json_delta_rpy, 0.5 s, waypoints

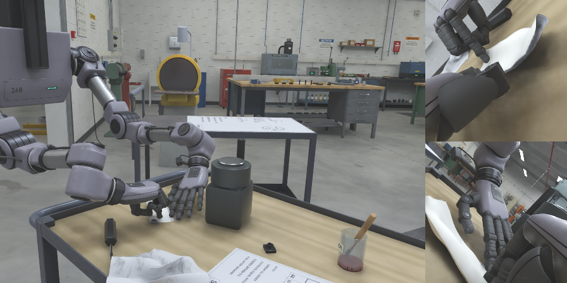R 680 -18 856, 26 42 -87, 30 82 48, 0, tips 21 44 80, 20 47 124, 5 43 75, -11 40 66, -27 38 60. L 686 112 815, 22 -6 -97, -27 95 -12, 43, tips 56 -92 68, 30 -144 95, 5 -156 99, -20 -145 97, -44 -122 85. Base. Camera 1282 -643 1267, -56 80 -23, 81 58 3

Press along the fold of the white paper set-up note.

{"right": {"position": {"x": -3.4, "y": -3.6, "z": -4.3}, "rotation": {"roll": 0.0, "pitch": 0.1, "yaw": 0.0}, "thumb": {"thumb_x": 0.0, "thumb_y": 0.1, "thumb_z": 0.1}, "index": {"index_x": 0.0, "index_y": 0.8, "index_z": -0.1}, "ring": {"ring_x": 0.1, "ring_y": 0.0, "ring_z": 0.0}, "little": {"little_x": 0.1, "little_y": 0.0, "little_z": -0.1}}, "left": {"position": {"x": -2.1, "y": 2.0, "z": -4.2}, "rotation": {"roll": 1.3, "pitch": 0.4, "yaw": 0.0}, "grip": 0.43, "thumb": {"thumb_x": 0.5, "thumb_y": 0.0, "thumb_z": 0.0}, "index": {"index_x": -0.9, "index_y": 7.0, "index_z": 8.0}, "middle": {"middle_x": 0.0, "middle_y": -3.2, "middle_z": -4.8}, "ring": {"ring_x": -0.3, "ring_y": -0.3, "ring_z": -0.2}, "little": {"little_x": -0.4, "little_y": 0.0, "little_z": -0.1}}, "base": {"forward": 0.0, "left": 0.1, "turn_left": 0.0}}
